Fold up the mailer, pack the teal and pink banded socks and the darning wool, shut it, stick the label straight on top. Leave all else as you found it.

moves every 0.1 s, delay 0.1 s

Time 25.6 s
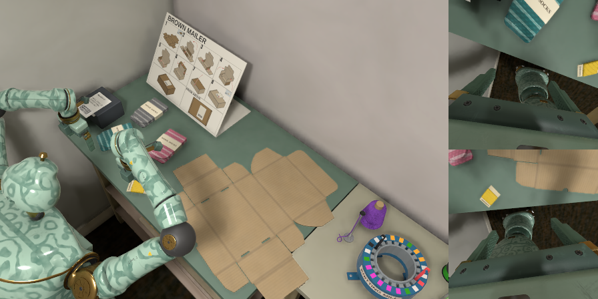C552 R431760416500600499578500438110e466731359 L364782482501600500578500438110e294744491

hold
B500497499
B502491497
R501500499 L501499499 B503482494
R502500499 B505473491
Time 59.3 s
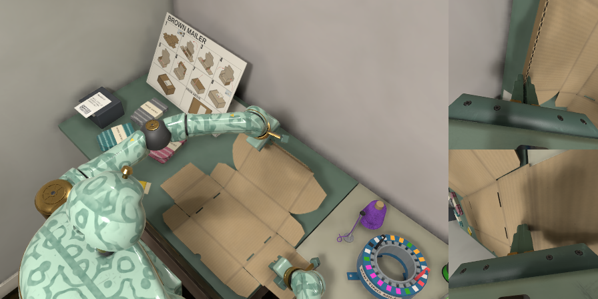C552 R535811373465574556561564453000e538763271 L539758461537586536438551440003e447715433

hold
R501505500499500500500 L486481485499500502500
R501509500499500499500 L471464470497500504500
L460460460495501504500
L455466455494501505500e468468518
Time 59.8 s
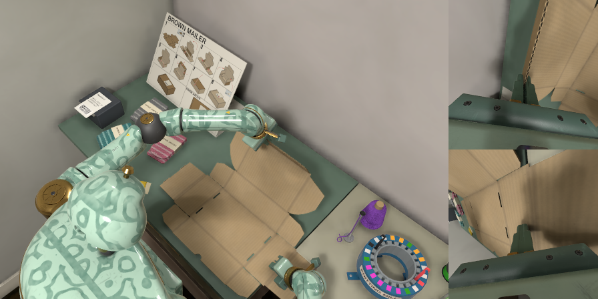C552 R535811373464574557561565454000e537763272 L530749452533588534437548439003e439708440

R500510499498500499500 L453475452494501505500
L451484450493501506500
L450493449493502506500
L450503448493502506500
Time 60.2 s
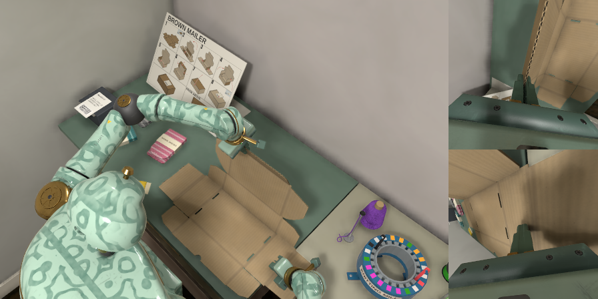C552 R535811373465574557560565453000e538764271 L506739429526593527434538435003e426695445

L450513449493502506500
L451522450493502506500
L454533453494502506500
L457540456495502505500
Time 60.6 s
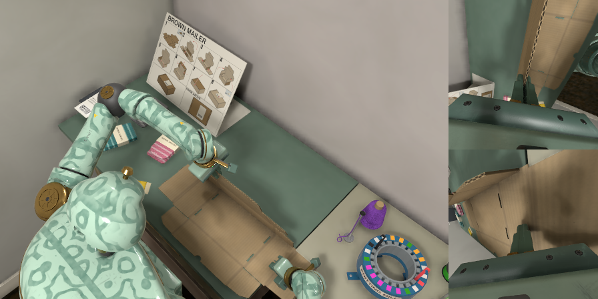C552 R535811373465574557561565453000e538764271 L485748408520596520432529433003e420691446

L464544464495502505500
L472543473495501505500e509523506
L480537481497501505500e512524504
L486529487498501504500e509516502
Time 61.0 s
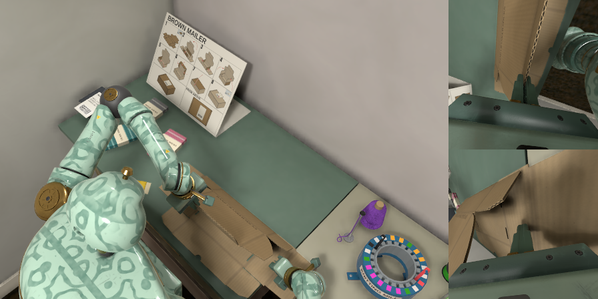C552 R535811373465574557560565453000e537763272 L473763397517597515431523432003e423698447

L491517493
L497504499499501503500
L506485508
L516467518
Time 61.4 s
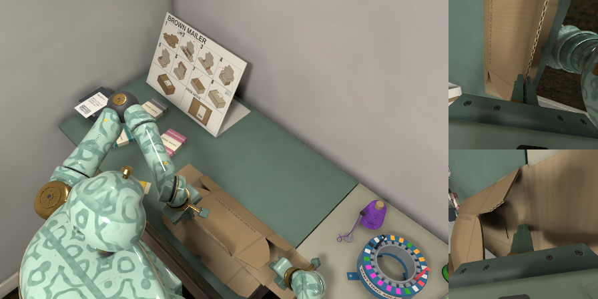C552 R535811373465574557560565453000e537763272 L472766396515598514430520432003e424699447

L527457529
L537454538
L545457545
L550464550
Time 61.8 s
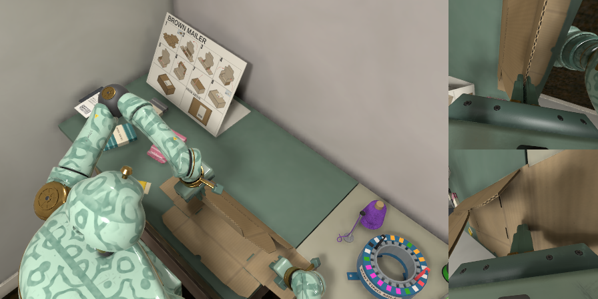C552 R535811373465574557560565453000e537763272 L484748408513598514430519432003e421691446

L554474553
L556484555
L554494552
L548502546
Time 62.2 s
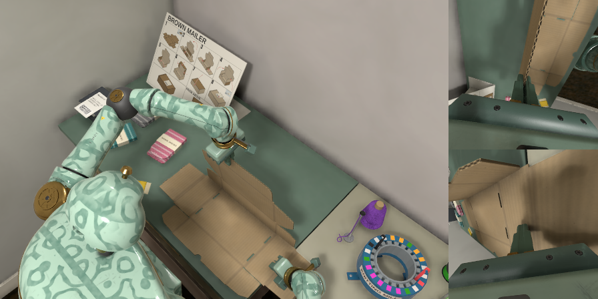C552 R535811373465574557560564453000e537763272 L510738433513598513429518432003e433695440

L537506535
L525507525
L514504513
hold
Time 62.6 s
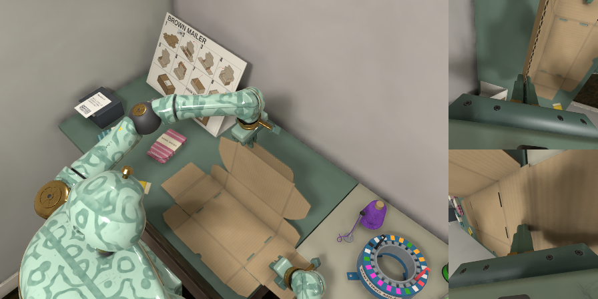C552 R535811373465574557560565453000e537763272 L521740444513598513429519432002e443700434

L502500501
hold
L501501501499500500531
hold
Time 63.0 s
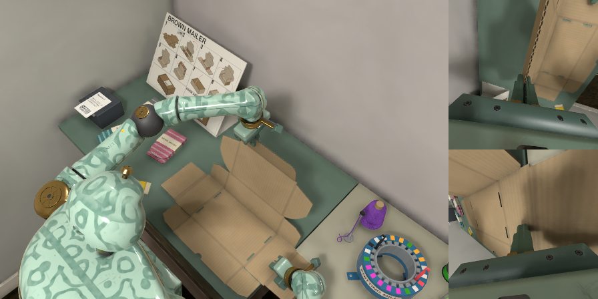C552 R535811373465574557560565453000e537763272 L522741445513598513429519432010e444700434

hold
hold
R500507499 L502497500500500500510
R500495499 L502478500
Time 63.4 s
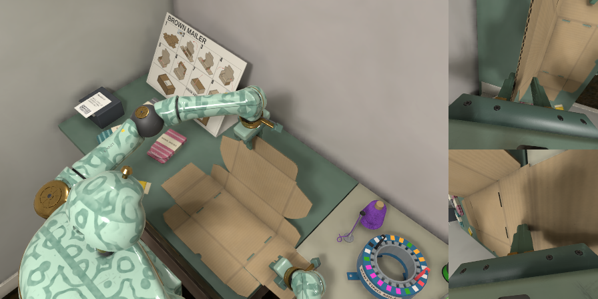C552 R535811373465574557560565453000e538763272 L522740445514598513429519432043e444700433

R498483503 L499461498500500500493
R486482521498500499500 L487470486
R473492539497500499500 L474490475500500500493
R467498550497500498500 L468500473500500500500
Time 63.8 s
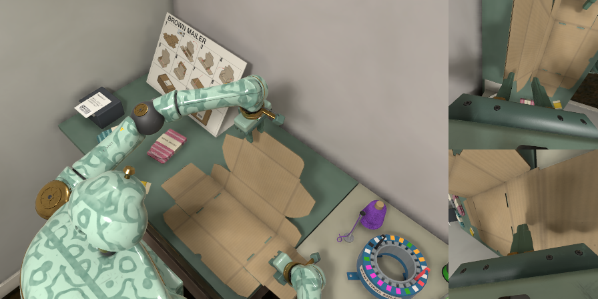C552 R532806379465576554561563451000e539764280 L519729440514598514429519432029e439693435

R467499551497501498500 L468505471499500501494
R469498549497501498500 L467518464497500502500
R470499547497501498500 L464533458496500504493
R474504540 L462540458495500505500
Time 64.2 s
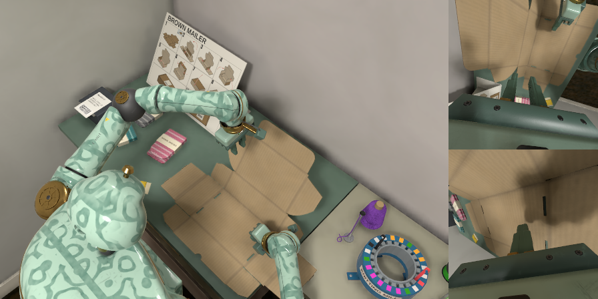C552 R516806404468580550562558447000e537769304 L502736424512599511429516432017e428692442

R480509530499500499500 L462541458495500506494
R489513515499500500500 L462541456495500506500
R497515503 L462541456494500505496
R500515499 L463542457494500505500
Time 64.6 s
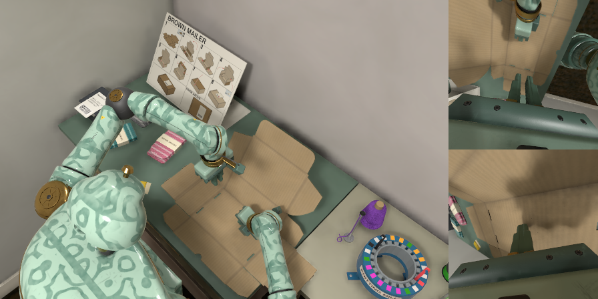C552 R511810412468581549563557447000e533771313 L488751408506600506428508431003e424697446

R500514499 L464543459495500506495
R500513499 L468546464495500505500
L473551470496500504500
R500513499 L479556478e510542502
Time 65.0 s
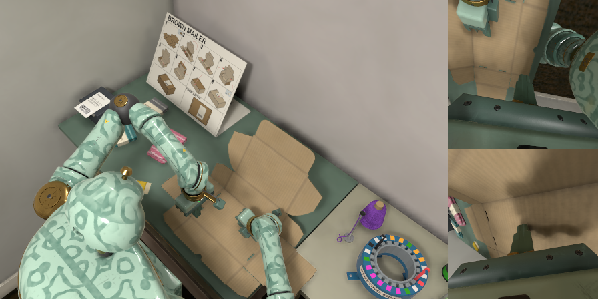C552 R511811412468580550562558447000e533772313 L471774390498600499428498431000e428707447

L484560484
L488561488
L491558492
L495547496500497500500
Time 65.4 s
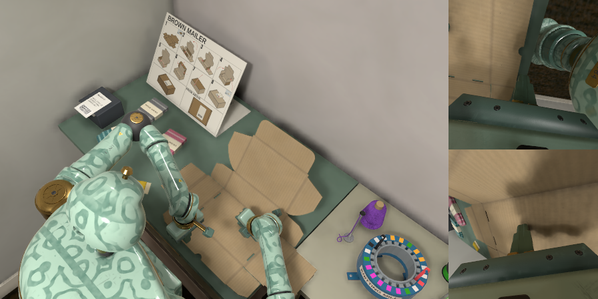C552 R511811412467580550562558447000e533772313 L465801384497600498428497431000e431728446

L498534498500495500500
L500518500
hold
hold
